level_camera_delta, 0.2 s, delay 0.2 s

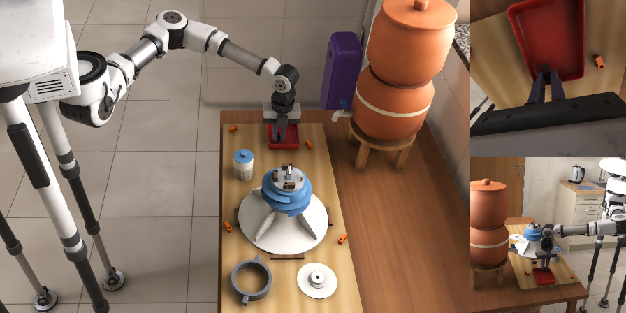R 145 1018 1085, -1 100 0, 100 1 0, 12. Camera 1078, 0 72 70, 100 -1 0

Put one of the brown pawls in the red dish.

R501520500500500500496
